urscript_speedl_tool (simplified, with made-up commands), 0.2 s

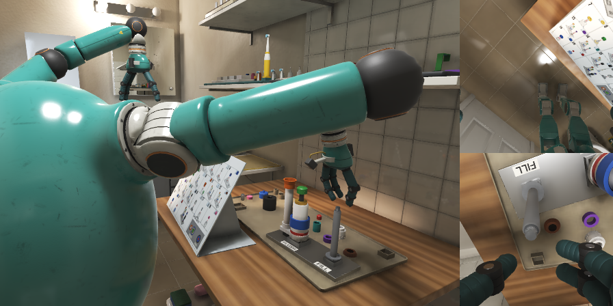R 296 263 715, 25 97 7, -29 1 96, 34, tips 0 -26 146, 12 25 147, -12 25 147. L -326 21 1073, 0 100 0, 93 0 -37, 126, tips 0 75 145, 12 -74 147, -12 -74 147. Base. Camera 463, 0 21 98, 100 -1 0

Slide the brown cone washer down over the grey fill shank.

right: speedl(in_tool([-0.021, 0.022, 0.079, 0.00, 0.06, 0.01]), a=5)
right: rq_move(187)
right: set_thumb([0.000, 0.000, 0.000])
right: set_index([0.000, 0.000, 0.000])
right: set_middle([0.000, 0.000, 0.000])
left: speedl(in_tool([0.000, 0.000, 0.000, 0.00, 0.00, 0.00]), a=5)
left: rq_move(0)
left: set_thumb([0.000, 0.000, 0.000])
left: set_index([0.000, 0.000, 0.000])
left: set_middle([0.000, 0.000, 0.000])
set_base([0.000, 0.000, 0.00])
